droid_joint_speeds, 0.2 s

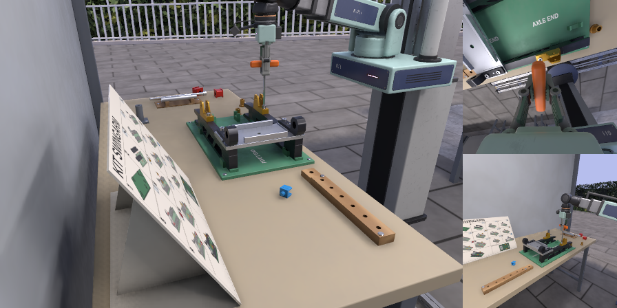R joints -14 102 41 41 1 -102 29, 565 127 1015, -1 1 -100, -27 -96 -1, 16. Torso joints 642. Base. Camera 1015 1127 1237, -28 -86 -43, -95 33 -3

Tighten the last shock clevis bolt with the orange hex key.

[-0.02, -0.01, 0.000, 0.000, -0.04, 0.01, -2.03, 1.00, 0.000, 0.000, 0.000, 0.00]
